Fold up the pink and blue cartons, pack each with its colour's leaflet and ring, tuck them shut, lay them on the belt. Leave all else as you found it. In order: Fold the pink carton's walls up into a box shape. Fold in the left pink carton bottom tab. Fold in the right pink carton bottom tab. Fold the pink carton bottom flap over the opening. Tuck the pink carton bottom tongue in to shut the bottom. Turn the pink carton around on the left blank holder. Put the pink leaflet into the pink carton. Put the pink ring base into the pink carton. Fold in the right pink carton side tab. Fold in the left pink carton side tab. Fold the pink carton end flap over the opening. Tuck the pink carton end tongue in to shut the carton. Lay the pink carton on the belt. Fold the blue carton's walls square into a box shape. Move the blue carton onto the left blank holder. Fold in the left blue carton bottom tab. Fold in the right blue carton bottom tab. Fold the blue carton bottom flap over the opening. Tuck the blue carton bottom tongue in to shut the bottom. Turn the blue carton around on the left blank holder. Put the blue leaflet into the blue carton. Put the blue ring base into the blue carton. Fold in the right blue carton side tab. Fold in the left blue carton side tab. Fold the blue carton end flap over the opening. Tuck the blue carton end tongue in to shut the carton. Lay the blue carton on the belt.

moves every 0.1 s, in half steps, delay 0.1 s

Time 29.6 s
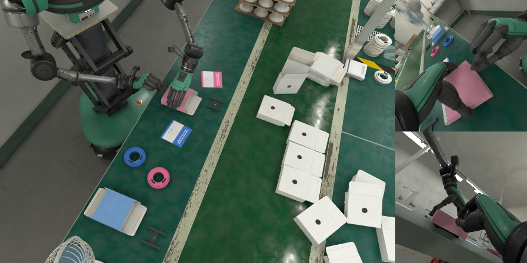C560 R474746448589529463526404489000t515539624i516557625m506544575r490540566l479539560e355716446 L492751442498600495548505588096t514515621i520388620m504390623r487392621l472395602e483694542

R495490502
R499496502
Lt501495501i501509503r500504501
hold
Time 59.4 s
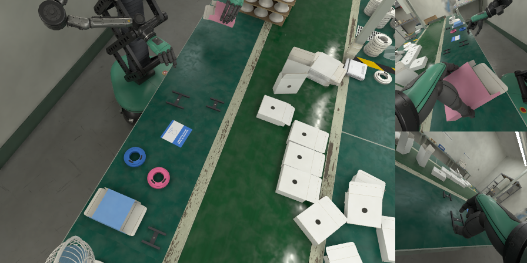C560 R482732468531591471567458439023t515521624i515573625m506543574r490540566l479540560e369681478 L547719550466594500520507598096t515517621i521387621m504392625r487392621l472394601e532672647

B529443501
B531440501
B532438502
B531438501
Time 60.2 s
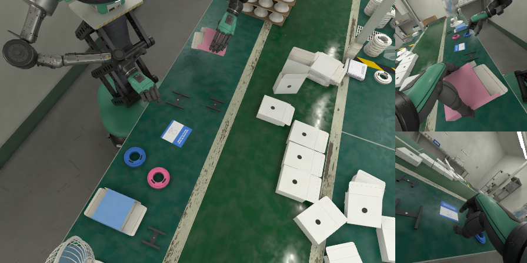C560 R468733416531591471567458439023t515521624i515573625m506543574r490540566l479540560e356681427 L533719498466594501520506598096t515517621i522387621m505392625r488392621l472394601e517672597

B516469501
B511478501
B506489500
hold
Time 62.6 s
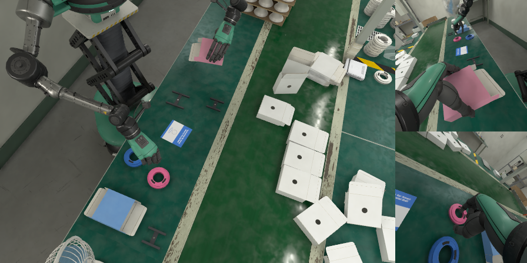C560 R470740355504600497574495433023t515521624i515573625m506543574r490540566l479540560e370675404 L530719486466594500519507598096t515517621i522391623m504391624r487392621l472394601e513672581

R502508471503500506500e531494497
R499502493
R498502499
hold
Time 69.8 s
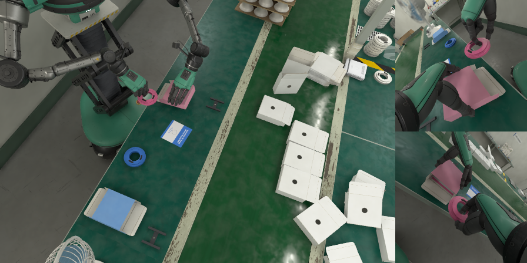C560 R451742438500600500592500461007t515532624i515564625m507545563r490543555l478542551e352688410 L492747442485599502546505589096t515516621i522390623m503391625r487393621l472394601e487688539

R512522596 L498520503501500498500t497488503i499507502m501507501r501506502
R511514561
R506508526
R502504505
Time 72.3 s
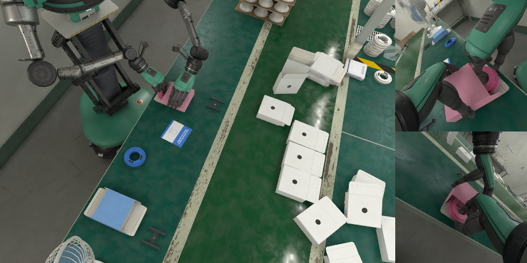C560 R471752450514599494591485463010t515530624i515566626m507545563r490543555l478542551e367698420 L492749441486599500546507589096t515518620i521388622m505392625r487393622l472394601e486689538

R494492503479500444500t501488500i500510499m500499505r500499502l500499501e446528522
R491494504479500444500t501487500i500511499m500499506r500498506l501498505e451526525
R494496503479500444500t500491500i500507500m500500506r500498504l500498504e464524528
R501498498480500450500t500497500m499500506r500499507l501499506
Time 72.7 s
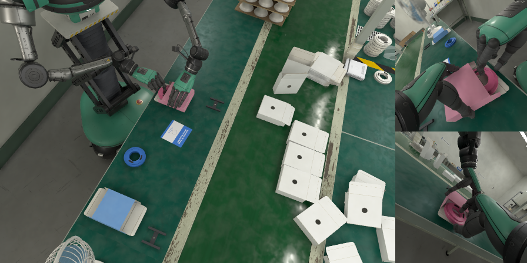C560 R470750450549584479578446468024t515520624i515574625m507544567r490542558l478541552e356704424 L492749441486599500546507589096t515518620i521388622m505392625r487393622l472394601e486690538

R520498493487500465500m499499505r500499505 Lt498489503i500506502m499504501
R541498484m500499504r500499505l501499504
R552496481498500495500r500500502l500500502
R553494475t501509500r500500501l500500501 Lt502489503
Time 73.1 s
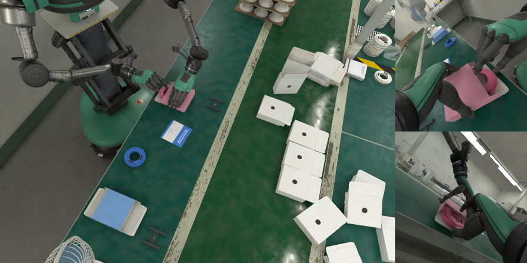C560 R474749449568568472563427474036t515509624i515576625m506543573r490540565l479539559e355707429 L492749441486599500546507589096t512517620i521388622m504392625r487393622l472394601e486690538

R550498473t501516500 Lt507490503r501506502
R541500477t501507501i500497500 Lt506486504i501510503m501503500r501504501
R501490494t500504500i500492500
R463476509495500493500t501504500i500488500 L492512507
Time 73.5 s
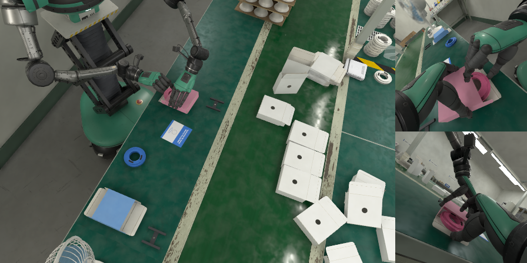C560 R481748447568569473563427474043t515501624i515576625m506543574r490540566l479539560e360707429 L493749441486599499546507589096t509516620i520388621m503391624r486391621l472394601e486689538

R457452531489500478500t499503500i500488500e471500498 L493484508502502501500
R471434548484502463500i500488500e490506510 L496454507497502501500t499487504r501502501
R486426554483502456500t500509501i500497499e507512520 L500434504495500502500t497487503
R492434551484502459500t500505501i500498500e513514521 L502436501495500504500t496487503i500506502m501504500r500503501
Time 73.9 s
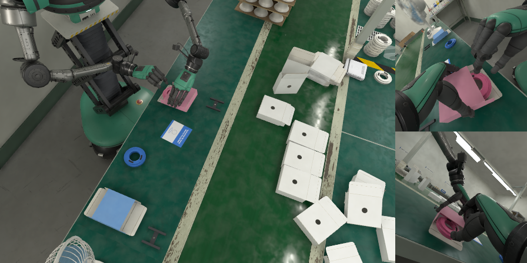C560 R475739451576557469553418479034t515504624i515561626m507543574r490540566l479539560e356707429 L492746441485599499547507588096t514517621i521390622m504391624r487391621l472394601e487689540

R496456532491502472500t500509500i500498500 L502456501t497487503i500497499m501506501r500506501
R498478515494500485500t500510500 L501478498i500492497m501508501r501507502
Rt500513500 L498492499t497489502i500493497
R500498500t500514500 Lt497490502i500502500m501507501r502506502
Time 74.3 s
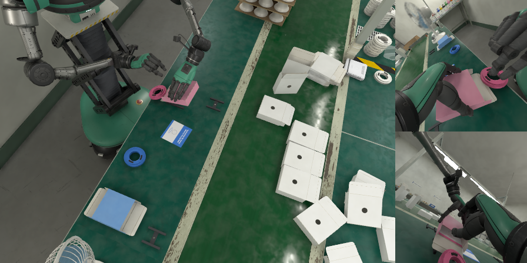C560 R474729459585539464536408485022t515514625i516558626m507543574r490540566l479539560e357709432 L492736442484599497546510588096t512514621i521396625m504389623r487390621l472394601e489686542

Rt500514500
Rt500514500
Rt500503499i500497499 Lt496491502i500496499m500509502r501508502
Rt500505498i501493498m500500498r500500498l500500499
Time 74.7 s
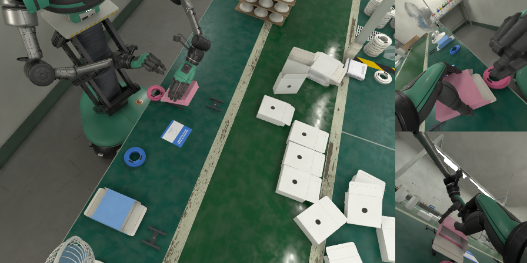C560 R474728459585538464535407486005t515531625i516557625m507543574r490540566l479539560e358709432 L492736441483599497546510588096t512513622i521400626m504389623r487389620l473394601e489686541

Rt500502499i500501500m499500500r499500500l501500500
Rt500506499i500499499r500500499 Li500501500m500506502r502507502
R499500502t501508498i501496498m500500498r500500498l500500498
Rt501510497i501491497r500500497l500500497
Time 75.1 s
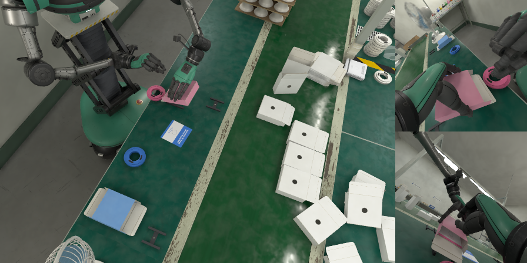C560 R474728459585538464535407486000t515535623i516555624m506544574r490540565l479539559e358709432 L492736441483599497546510588096t510515621i521397625m504390624r487390621l473394601e489686541

Ri501494498m501500497r500500497 Lt498491502r501506502l501500500
R499498502t500502500i500498500m500500497r500500497l501501498 Lt498492502i500499500m500506501
Rt500498501i500502501m500500497r500500497l501501498 Lt499493502
Rt500499501m500500497r500501498l500501498 Ll500501501
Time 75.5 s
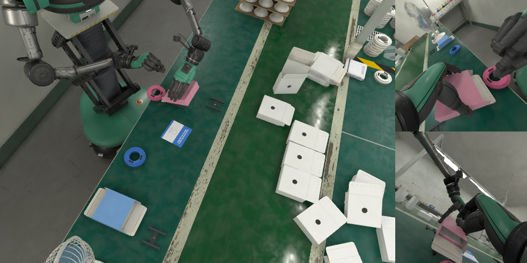C560 R474728459585538464535407486000t515540623i517551623m507544570r490540562l479540556e358709432 L492736441483599497546510588096t510514621i521398625m504390624r487389620l473394601e489686541

R494504494505500512500t499491501i498512501m500500505r500500503l500500502 Lt499492502r501508502
R485512487512496536500t500486501i498517501 Lt498490502i500501500l499502501
R477516480517492555500t500484501i498518501 L500498500m500506501
R475518479519490564500r500500502l500500502e469468457 Lr502507502
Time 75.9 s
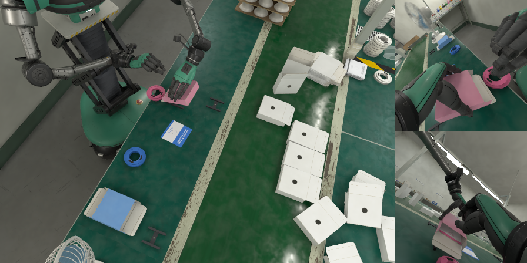C560 R473730458581548467545412483006t515531624i516562625m506544573r490540563l479540557e355708430 L492736441483599497546510588096t511515621i521398625m504390624r487390621l473395602e489686541

R475518479519492564500i500505500r500500502e490462453 Lm500508502l499499500
R477520480519492564500r500500502e507460451 Lr502508502
R478524483521490565500l500499501e520458452 Ll500499499
R478526483521490565500e533456454 Lt498493502i500499500m500507501r502507502l500497498
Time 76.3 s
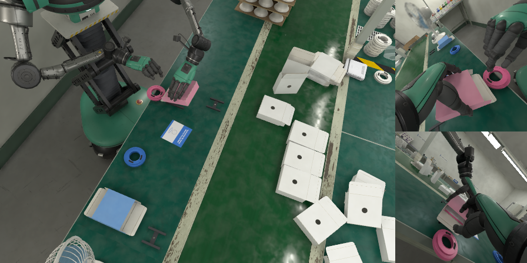C560 R467735454553582480579443476022t515521625i515573625m506544574r490540565l478540559e351701421 L492736441483599497546510588096t511514622i521398625m504390624r487389621l473396603e489686541

R479526481521490565500
R479526481519492564500 Lt499494502m500505501r502506502l498498499
R485518487515494550500 Lt499492502r501506502
R491508495509496528500l501500500 Lt498490502i500501500r501507502
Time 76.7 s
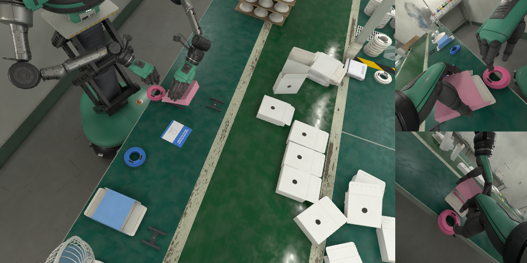C560 R461741450514599495596486476023t515521625i515573625m506544574r490540566l478539559e358693413 L492736441483599497546510588096t511516621i521397625m504391624r488390621l473394601e489686541

R496504500505498512500 Lm500505501
hold
Lt498493502r502507502
Lt499494502i500499500
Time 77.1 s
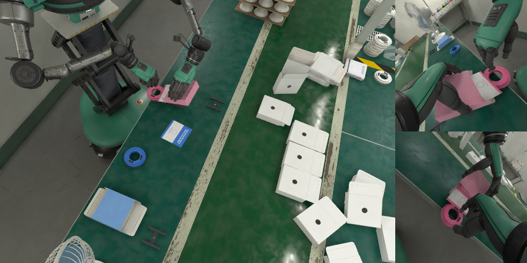C560 R459742450500600500598499478023t515521625i515573625m506544574r490540566l479539559e361691412 L492736441483599497546510588096t511513622i521398625m504391624r487389621l472393601e489686541

Lt499494501i500499499m500505500
Li500499499m500503500
Lt500493501
Lt499495501
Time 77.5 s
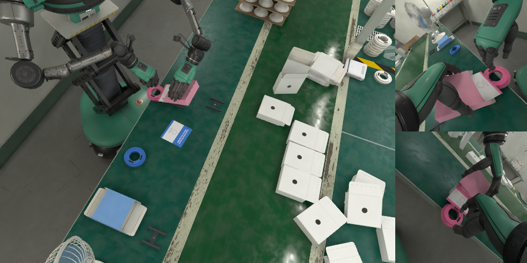C560 R459742450501600500598499478023t515521625i515573625m506544574r490540566l479539559e361691412 L492736441483599497546510588096t512514622i521398625m504391624r488389621l472394601e489686541

Lt498495501m500505501r502508502
Lt496493502i500501501
L503502502499498506500t496492502
L509508500502494517500
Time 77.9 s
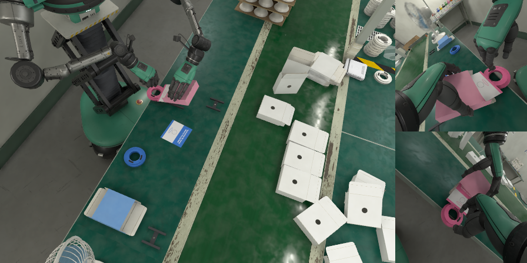C560 R459742450501600500598499478023t515521625i515573625m506544574r490540566l479539559e361691412 L492736441483599497546510588096t512515621i521396624m505391624r488390621l472394601e489686541

L513516501504490525500i500501500
L517518498506488531500l501500500
L518518501506486531500t498491502
L516514500506486531500m499504501r501507502
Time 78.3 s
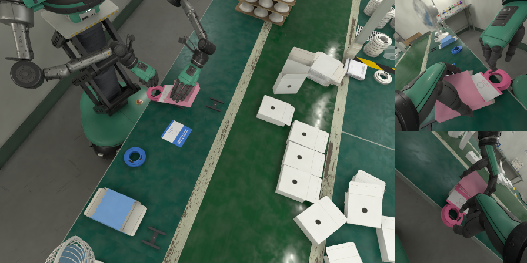C560 R459742450501600500598499478023t515521625i515573625m506544574r490540566l479539559e361691412 L494739442468595498539515591096t511515621i521398625m505391624r488390621l472393601e488688538

R497516501 L514512503506488531500t499493502i500499500r501506502l500501501
R492550502 L514508503506488531500
R492566502 L514506503505488528500t500494502
R495552502 L511504501504490525500i500499500m500503501r501508502l500501501
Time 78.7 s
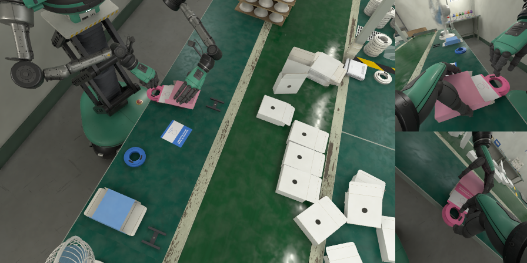C560 R459747450500600500598499478023t515521625i515573625m506544574r490540566l479539559e360692413 L497741442448585498527519595096t511515621i521397625m504392624r488389621l473394601e486688532

R500530500500500500500 L506502501502494517500t500493502
R500520500 Lr501506502
R499512502 L502500501502498501500t498492502
Lt496490502i500502500m499503500r501507502
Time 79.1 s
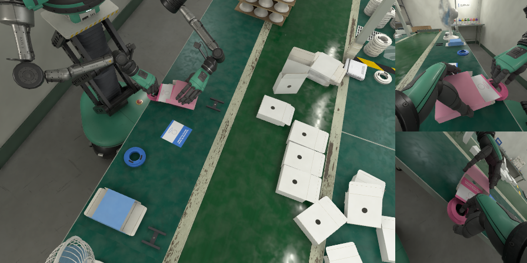C560 R458755450500600500598500478023t515521625i515573625m506544574r490540566l479539559e360695415 L498741442438578496520520596096t512515621i521396625m504392625r487390621l473395602e484688528

Lm500503500l499501500
Lr502508502
Rt500506500i500495500 Lt504491502m500502500r501505501l499499500
Rt500512500i500490500 Lt504492502i500499500l500498499
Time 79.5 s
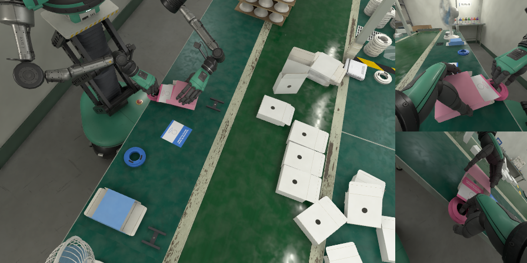C560 R458755450500600500598500478023t515521625i515573625m506544574r490540566l479539559e359695415 L498741442438578496519519596096t511513622i521398625m504392624r487389621l472395602e484688528

Rt500512500i500489500 Lt503495501i500498499m500501500
Rt500503499i500498499 Lt501502500i500499500m500503501r500504501l500503502
Rt501506498i501494498m500500498r500500498l500500499 Lt500505500i500497500m500500501r499500500l500503502
Rt501510497i502490497m500500497r500500497l500500497 Lt500504500r500499500l500502501
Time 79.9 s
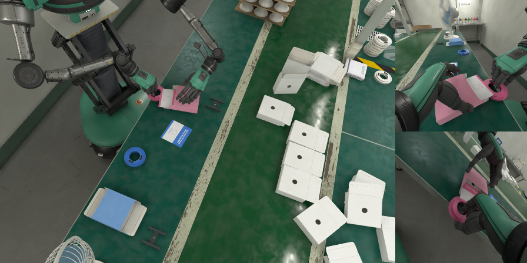C560 R458755450500600500598500478009t515530625i515565625m506544574r490540566l479539559e359695415 L498741442438578496519519596096t515508623i521396624m504394624r488394622l472394601e485688528

Rt501511497m500500497
R500500500m500500497r500500497l501500497
Rm500500497r500500497 L501500498499500493500t500504498i500495497m500496498r500496498l500496497
Ri501490497m500500497l501501498 L506502494501498470500t500509495i500489494m500491495r500491495l500491494
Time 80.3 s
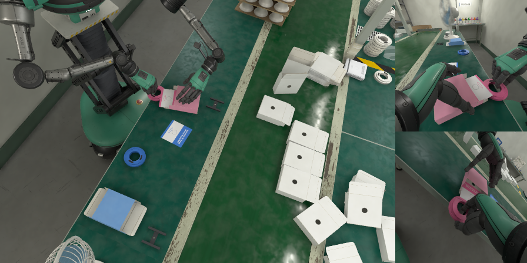C560 R458755450500600500598500478007t515531624i516564625m506544571r490540563l479539556e359695415 L498741442438578496519519596096t515512623i521396625m504394625r488393622l472396602e485688528

Rm500500497r500500497l500500498 L508502491501496450500t501512493i500485492m500488493r500489493l500489492
L509502489499494440500t500509495i500486492r500491494
Rm500500497r500501497l500500498 L509504489499494437500t500505497i500489493
L510504487499496437500t499502498i500493495
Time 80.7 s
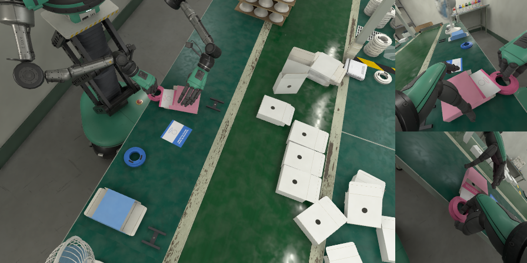C560 R458756450500600500598500478007t515531624i516563625m507544567r490540559l479539554e359695415 L500743440463593496521513597096t516524617i521385620m504382619r488382615l472385594e487688537

Rm500500497l500501498 L507512488499496444500t500500499i500495496
Rm500501498r499501499 L504530493500498468500i501496497
L499544497i501496497
L500538500i501496497
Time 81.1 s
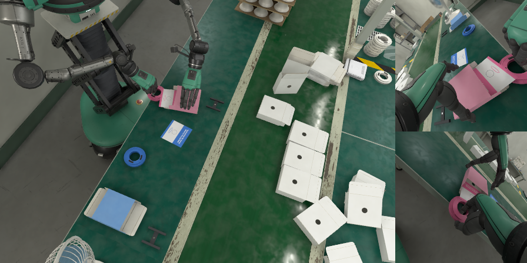C560 R458756450500600500598500478007t515531624i516563625m507544564r490541557l479540552e359695415 L503746438498600495522505597096t515524616i521382619m504381618r488380614l472384594e489688543

Rm500500499r500501499l500501499 L500522500t500498502i500510505m500504503r500504503l500503503
Lt500491506i500512506m500510506r500509506l500509507
Lt500490506m500507504r500512507l500511508
Lt500497500i500510504m500498498
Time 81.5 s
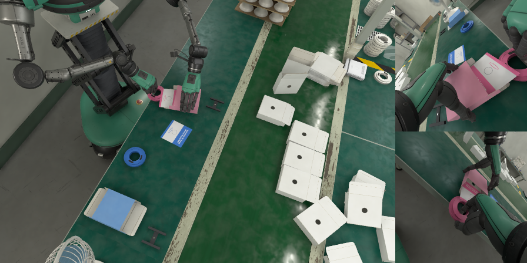C560 R458755450500600500598500478008t515531624i516563625m507545563r490542556l478541551e359695415 L503751438499600494522506597096t515523618i521386621m504385621r488384617l472388597e487689541

Lt500495500i499511504m500496496
hold
L501502503t500495501i499508503m500499499
L501500503
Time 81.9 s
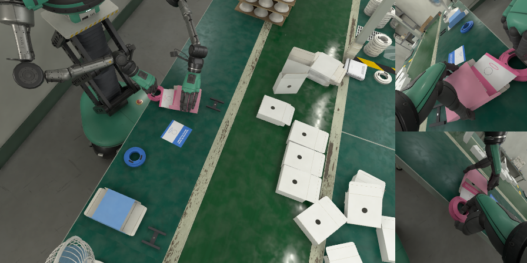C560 R458756450500600500598500478008t515531624i516563625m507545562r490542556l478541551e359695415 L503751438499600494522506597096t515520618i522389622m504385619r488393621l472396602e487689542

L503496502503500504500
L508484502504500514500i499509503
L512474500503500523500t500496501m500501500
L513466498503500527500t500494502i500509503
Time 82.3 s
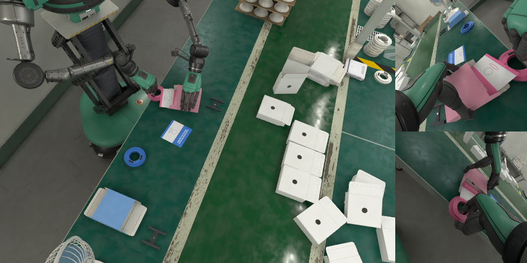C560 R458756450500600500598500478008t515531624i516563625m507545562r490542556l478541551e359695415 L504750438495600495522506597096t515519618i521390622m504384619r488393621l472396602e487689541

R494498503 L510466499502496533500
R476492510 L511458501501488544500
R459480523500506500500 L512454502500480553500
R458454543500522500500 L518452505500476557500
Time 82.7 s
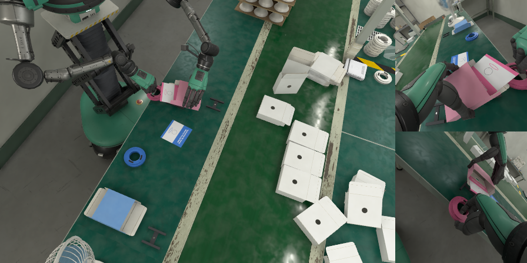C560 R456755451500600500598500478008t515532624i516563625m507545562r490542556l478541550e358695415 L505742438471596496517509598096t515518619i522389622m504385619r488393621l472396602e488687536

R467438550500534500500 L521454507500474557500
R483454534500526500500 L525456509500474557500
R495482513 L525464509499476550500
L516480504499486530500
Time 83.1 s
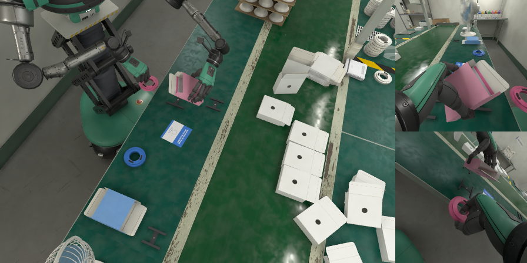C560 R450746459501600500592499462008t515532624i516563625m507545562r490542556l478541550e357699418 L508732439437577487495512599096t515518619i522389622m504385619r488393621l472396602e487686532

hold
hold
hold
L500498500500500500500
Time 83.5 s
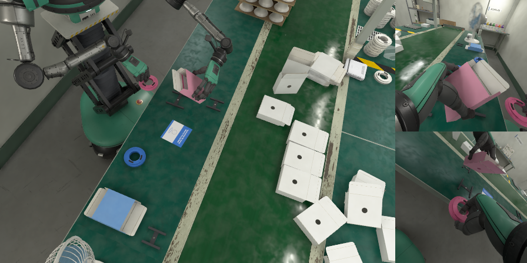C560 R450746459500600500592500461008t515532624i516563625m507545562r490542556l478541550e357699418 L510729439429568483487511599096t515518619i522389622m504385619r488393621l472396602e487686531

hold
hold
L476502502497514480500e506502522
Rt501511497i502488497r500501500 L451506505494526462500t500493502i499511504m500501501
Rt501512496 L441514506494532453500i499512504
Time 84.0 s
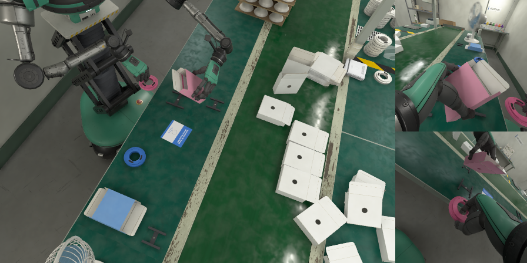C560 R450746459500600500592500461008t515532624i516563625m507545562r490542556l478541550e357699418 L509729439431571485491512599096t515518619i522389622m504385619r488393621l472396602e488686533

Ri502487496 L444520505494532453500
L450528504493534450500i499514505
L456538505492534452500i499512505r500501501
L464542503494532453500i499513505
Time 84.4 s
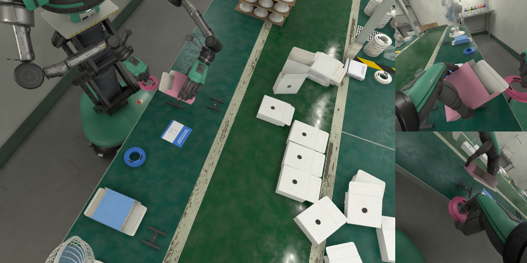C560 R450746459500600500592500461007t515532624i516563625m507545562r490543556l478541550e357699418 L498734441457590494518515597096t516517620i522388622m504386620r488393621l472396602e488688540

R503500499 L470548504493530455500r500503501
R514500496 L478550502496526463500t500493502i500512504m500503502
R523502492 L486552501498518476500t500494502i500503501m500504502
R520502493 L493540501498508487500t499506500i500493498m500499501r500499499l500499500
